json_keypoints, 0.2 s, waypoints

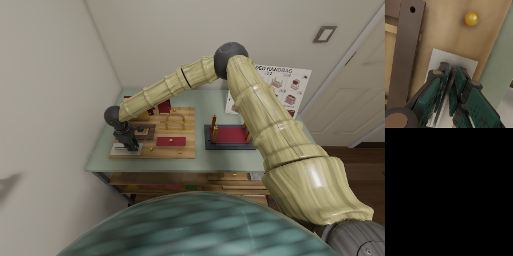R 611 215 35, 0 -1 -100, -98 18 0, 13. Base. Head -10 51. Camera 125 -13 730, 62 -11 -78, -17 -99 0
{"arm": {"points": [610.8, 215.3, 154.6, 627.3, 211.8, 34.7, 595.1, 217.6, 34.6]}, "base": [0.0, 0.0, 0.000], "head": [-0.173, 0.889]}

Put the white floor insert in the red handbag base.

{"arm": {"points": [611.0, 215.1, 164.4, 621.4, 212.8, 44.5, 601.3, 216.4, 44.4]}, "base": [0.1, 0.0, 0.000]}
